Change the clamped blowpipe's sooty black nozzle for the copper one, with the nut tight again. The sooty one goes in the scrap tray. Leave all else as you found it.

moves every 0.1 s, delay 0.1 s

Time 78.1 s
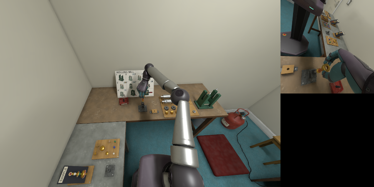C545 R508648390500600500450500413021t515529624i524564625m506567625r490542557l478541552e557596336

R500511499
R500519498
R501525498e503514503
R501525498e503514503
R501521499e502513502
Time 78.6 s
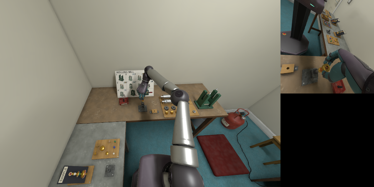C545 R508656390500600500450500414021t515529624i524564625m506567625r490542557l478541552e557599337

R501515499e500509502
R501510499e500507501
hold
hold
Rt502512496r500501499l500501499
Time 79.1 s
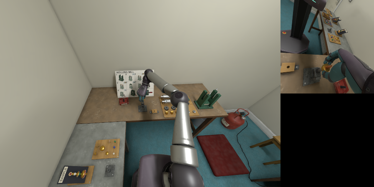C545 R508661390500600500450500414021t515529624i524564625m506566625r490542556l478542551e558602338

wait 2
R501499498500512500500
R502499498500525500500t502514497m500494498
R502499498501543500500
R501499498500555500500
R501499498500564500500m500493498e563475469
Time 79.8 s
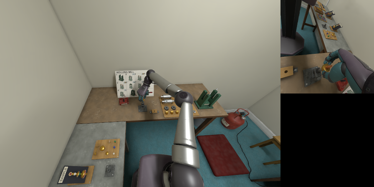C545 R508661390500600500426501433021t515529624i524564625m506567625r490543556l478542551e571598333

R501500497500568501500i498493498
R500500497500569501500
R500500498501569501500
R500500498500569501500
R500501498501567500500
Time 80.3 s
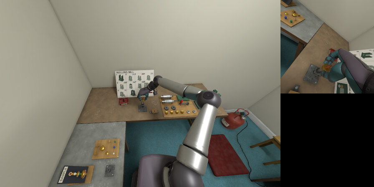C545 R507661390501600500402501522021t515529624i524565625m507567625r490543556l478542551e585579319

R500501498501562500500
R500501498501555500500
R501501498501550501500e404442476
R501500498501545500500
R501500498500542500500e403472478
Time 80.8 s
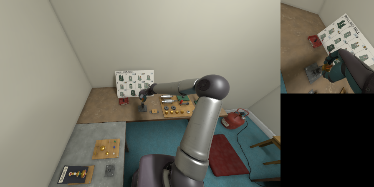C545 R507661390500600499451501587021t514529624i524564625m507567625r490543556l478542551e553550309

R501500498500539500500
R501500499500541500500e415495480
R502500499500545499500
R501500499500550499500e424511482
R501500499500557498500
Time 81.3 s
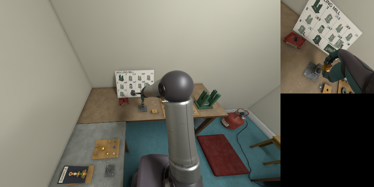C545 R507661390499600499509501600021t515530624i524565625m507567625r490543556l478542551e519547300

R501500500500563498500
R502500500500567498500
R502500500500568499500e461537516
R502500499500568499500
R502500499500568499500
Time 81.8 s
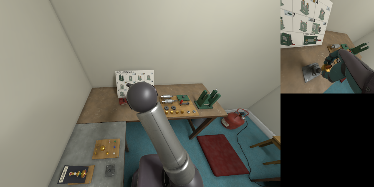C545 R508661391499600500584501555021t516529624i524564625m507566625r490543556l478542551e499559303

R501500499500569499500
R501500499499568499500
R501500498499559500500
R501500498499548500500t502512496i500495499m499495498
R501499497499530500500t501505499i500498500m500498500
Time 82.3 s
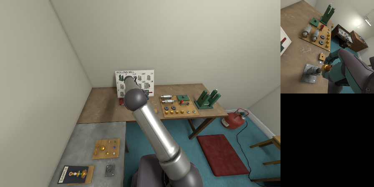C545 R508661391500600501594500465021t515529624i523564625m507566625r490543556l478542551e498578318

R500499496499514500500t500499500i500501500m500501500
R500499496499494500500t500497500i499503500m501503500
R500499496500479500500t500496500i499505500m500505500
R500499497500460500500t500495500i500506500r500499502l500499501
R501498498501446500500r500498506l501498505e494458466
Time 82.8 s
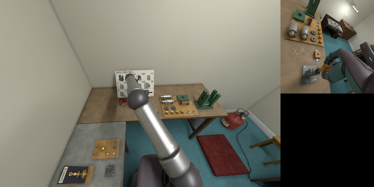C545 R508661390500600500592500461029t515524624i523568625m507570625r490543556l478542551e497577316

R501498498500437500500t500498500r500499505l500498504
R501498498500433500500r500499503l501498506
R501499498500432500500t500501500r500498503
R501499498500431500500r500498503l501499504
R500499498501431500500r500499503
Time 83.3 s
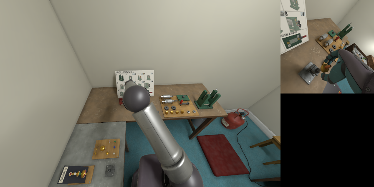C545 R508661390500600499588500548034t515522624i524571625m506571625r490540562l479539558e501557302

R500499498501432500500r500500502
R500499498501436501500
R501499499500441501500r500501501
R501498499501447501500r500501501
R502498500501453501500r500501501e579494519
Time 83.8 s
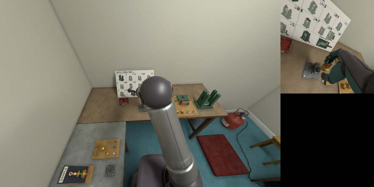C545 R508662390500600498515502599034t515522625i524571625m506571625r490540565l479539560e522547301

R501497500501458501500
R501497501501461501500e589511521
R501497501501460501500e597523522
R502497501501457501500
R502496501500454501500
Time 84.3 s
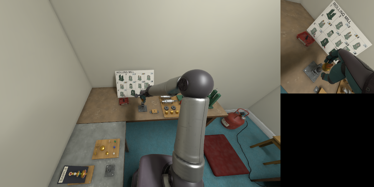C545 R508662389502600499455502589034t515522625i524571625m506571625r490540566l479539560e557552310

R502495502500448502500e597573524
R503494503500442502500
R503495503500436502500
R504497502500433502500
R503499501500432502500
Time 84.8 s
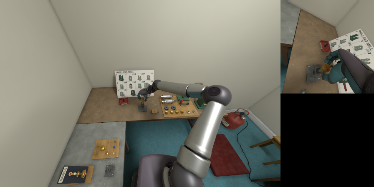C545 R507661390502600500405502530034t515522625i524571625m506571625r490540566l479539560e585583321

R501500500499431502500
R501500499499432501500
R500500499499432500500t500504500i500497500m500496500
R501499498499440500500t500505500i500495500m500495500
R500499498499451500500t500505500m500495500
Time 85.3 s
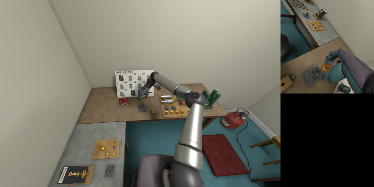C545 R507661390500600501422501438030t515524625i524570625m506570625r490540566l479539560e567600335

R501499498499468499500t500505500i500495500m500495500
R501499498499483499500t500502500i500495500m500495500
Rt499501500i500499500m500499500
Rt499506498i499498499m500498499
R502499499t500513497i499496499m500496498r500500497l500500498
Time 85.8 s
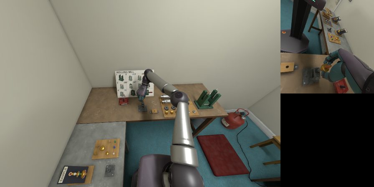C545 R507661390500600500450500413024t516526625i524566626m506565626r490540566l479539560e557602338

Rt501516495i499494498m500494497l501500497
R501499499500505500500t501515496r500500497
R501499498500515500500t501515496i499493498m500493497r500500497l501501497e518501497
R502499498500530500500r500500497
R502499498500546500500r500500497l500500498
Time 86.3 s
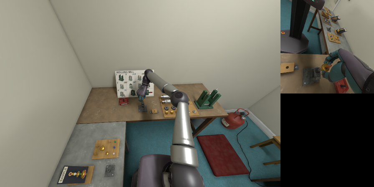C546 R508661390500600500442500418021t515529624i524565625m507565625r490540562l479539556e562602336

R502498499500558500500r500500497l500500498
R502498499501565501500
R502498499501568501500r500501497l500501498e556465463
R502498498501569501500
R501499498500569501500
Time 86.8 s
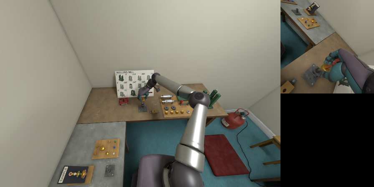C545 R508661390501600500401501489021t514529624i524565625m507565625r490541558l479540553e585590324

R501499498500569501500t503514496i499493498m499492497r499501499l500501499
R501500498501566501500
R501500497501560500500
R501500498501553500500r500502499l500501499
R502500498501548500500e401443476
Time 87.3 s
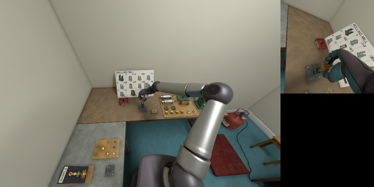C545 R507662390501600499432501573021t514529624i524565625m506565625r490542556l478541552e568558312

R502499498501544500500e400459477
R502499498501542500500e402474477
R502499498500541500500
R502499498500544499500e411496478
R501499498500547499500
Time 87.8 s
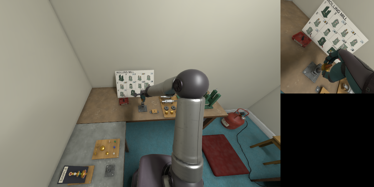C545 R508661390499600499487501599021t515530624i524566625m506565625r490543556l478542551e530546303

R501498499501553498500
R501498499501559498500
R501498499501564498500e445526500
R501499499500567499500t501512497m500494498
R501499499500568499500t501509498i499493499m500495499
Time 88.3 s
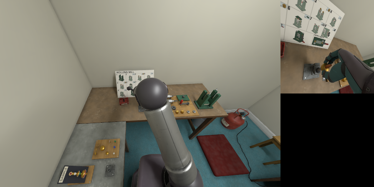C545 R508661390499600500563501578021t516529624i524566625m506564625r490543556l478542551e505554301

R501499499500568499500t501511498
R501499499500568499500t501513497
R500499499500568500500t501516496i499494498m500495498
R501499499499564500500t502516495
R501499498499555500500
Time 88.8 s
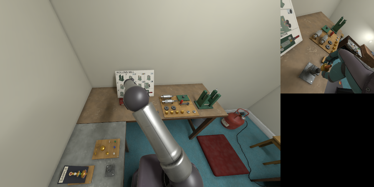C545 R508661390500600501600500491021t515528625i524564625m506564625r490543556l478542551e498572313

R501499498499540500500t502510498i499496499m500496499
R501499498500523500500t500501500i500499500m500499500
R501499498500506501500t500498500i500502500m500502500
R501499499500488501500t500496500i500504500m500504500
R501499499500471501500t500494500i500507500m500507500r500499501l500499501
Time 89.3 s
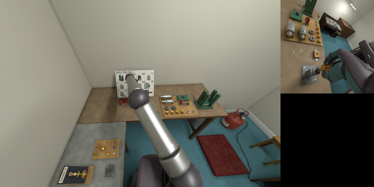C545 R508661390500600500586500450024t515526625i524566625m506565625r490543556l478542551e499579319

R501499499500454500500r500499502
R501499498500442500500t500498500i499503500r500498506l501498505
R501499498500435500500r500499504l501499503e503453462
R501499498500432500500r500499507l501499506
R501499499500431500500t500501500r500499505
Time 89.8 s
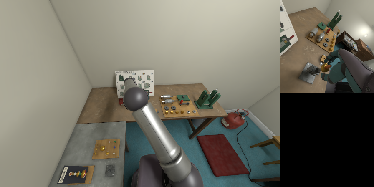C545 R508661390500600500598500518035t515521625i523572625m506571626r490541561l478540555e499563306

R501499499501431500500l500499504
R501498499501431500500m501500500l500500502
R501498498501433500500r500500501l500500501
R501499498501438500500
R500499498500443501500
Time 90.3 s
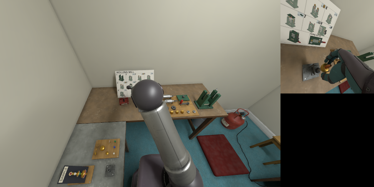C545 R508661390501600499540501592034t515522625i523572625m507571626r490540566l478539559e513549299

R501499499500449501500
R501497500501455501500e583497520
R502497501501459501500e585506520
R501497501501461501500
R501498501501459501500e599530523
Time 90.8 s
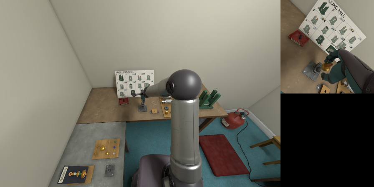C545 R508662389502600499472502596034t515522625i523572625m507571626r490540566l478539559e545548307

R501497501501456502500
R502495502500452502500e602562523
R502494502500445502500
R503494503500439502500
R503496502500435503500
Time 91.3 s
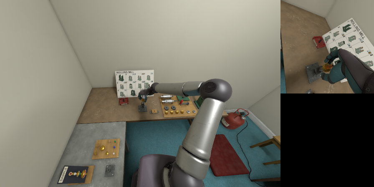C545 R507662390502600499418502557034t515522625i523572625m507571626r490540566l478539559e582573317

R503497502500433502500
R502499500500432502500
R501499499499431501500
R500500499499432501500
R500499499499435500500t500506500i500495500m500494500
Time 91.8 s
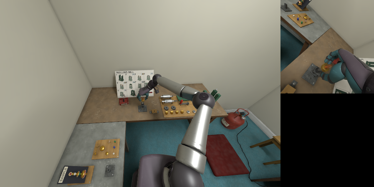C545 R508661390501600501407501464034t515522625i523572625m507571626r490540566l478539559e576597331

R500499498499444500500e436523526
R500499498499457500500t500506500i500495500m500494500
R501499498499474499500t500506500i500495500m500494500
Rt500501500i500495500m500499500
Rt500503499i500499500m500498499
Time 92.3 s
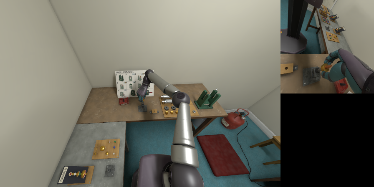C546 R507661390499600500449500414023t515527625i524566626m507565626r490540566l478539559e558603338

Rt500509498i500497499m499496498r500500499l500500499
Rt501514496i499495498m499493497r500500497l501500497
Rt501517495i499493498m500492497
R501499499500509500500m500492497r500500497
R501499499500520500500i499493498m500491497r500500497l501500498
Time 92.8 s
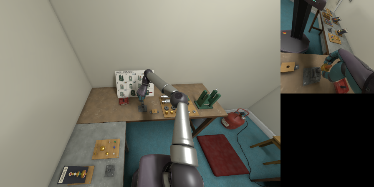C546 R508661390500600500449500414021t515529625i524565625m506565625r490540563l479539557e558603338

R502499499500537500500l500500498
R502499499501552500500r500500497l500500498
R502499499501562501500r500500497l500500498e566478471
R502498498501567501500
R502499498500568501500r500501497l500501498
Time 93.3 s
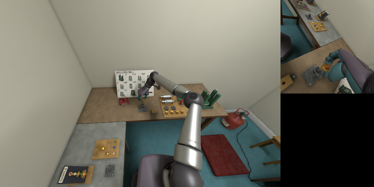C545 R508661390501600500405501468021t515529624i524565625m506565626r490540559l479539554e579596329

R501499498500569501500e533450462
R501499498501569501500
R501500498501569501500i499492498r499501499l500501499
R501500497501563501500
R501500497501557500500
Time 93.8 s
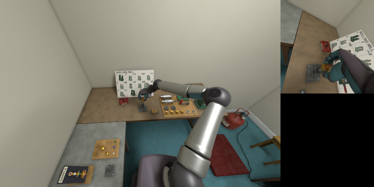C545 R507661390501600499420501560021t514529624i524565625m506565626r490541557l478541552e580568315

R501500498501551500500r500502499l500501499e405432477
R502500498501546500500
R502499498501543500500e400464478
R502499498500541500500t504515496
R502499498500542499500e410490478
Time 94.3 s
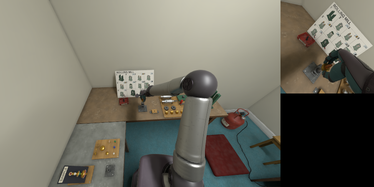C545 R508662390500600499475500597020t515529624i524565625m506565626r490543556l478542551e542547306

R502499498500546499500
R501499498500550499500
R501499498501557499500
R501499499501562499500t500514496e441522496
R501499499500567498500
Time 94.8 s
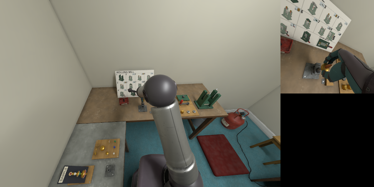C545 R508661390499600500547501588021t517529625i524565626m506564626r490543556l478542551e511550300

R501499499500568498500
R500499498499568499500
R500499498500568499500
R500499498500568500500
R500499499500567500500
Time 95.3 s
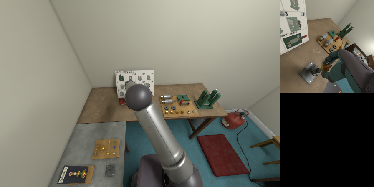C545 R508661390500600501600500510021t516528625i524564625m506563625r490543556l478542551e499566309

R500499498499559500500
R501499499499549500500t500514496i499494498m500494497
R501499498499531500500t500506499i499498499m500497499
Rt500499500i500501500m500501500
R501499498500496501500t501497500i500503500m500503500
